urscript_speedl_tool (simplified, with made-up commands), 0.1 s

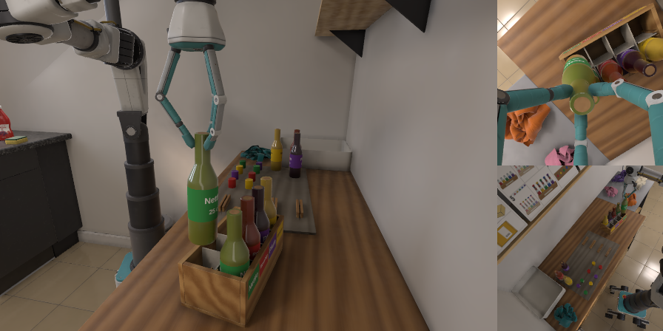R -78 100 446, 0 100 1, 99 0 16, 20, tips 0 -15 198, 15 9 199, -14 9 199. Base. Camera 427, 0 30 95, 100 -1 0

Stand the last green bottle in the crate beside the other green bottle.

speedl(in_tool([0.000, 0.000, 0.000, 0.00, 0.00, 0.00]), a=5)
rq_move(221)
set_thumb([0.000, 0.000, 0.000])
set_index([0.000, 0.000, 0.000])
set_middle([0.000, 0.000, 0.000])
set_base([0.000, 0.000, 0.00])
